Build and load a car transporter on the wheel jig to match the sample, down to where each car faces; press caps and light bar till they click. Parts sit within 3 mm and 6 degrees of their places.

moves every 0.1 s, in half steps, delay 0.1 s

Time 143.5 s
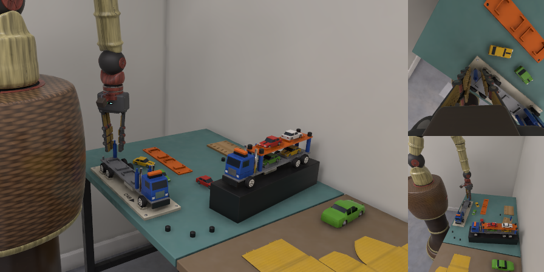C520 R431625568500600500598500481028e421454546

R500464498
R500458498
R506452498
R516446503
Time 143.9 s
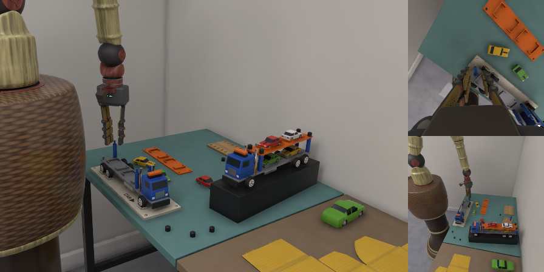C520 R431618568501600500598500481028e419448543

R536448507
R562456514500502500500
R589470519
R609480525500504500500
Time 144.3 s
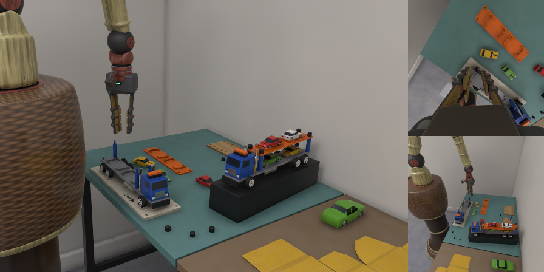C520 R437609570500600500598500480028e421441538

R621490528502506500500
R625496530502506498500
R625502528502506498500
R625504528502508498500
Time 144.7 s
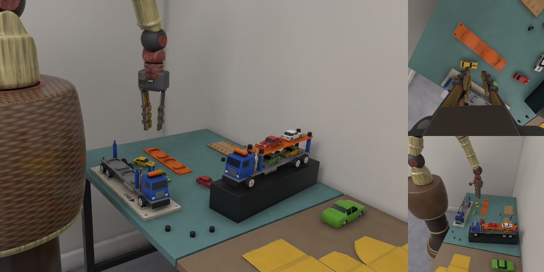C520 R465607577500600501597501477028e433444537

R625506528502508496500
R625506528502508496500
R625506528502508496500
R625506530504508498500
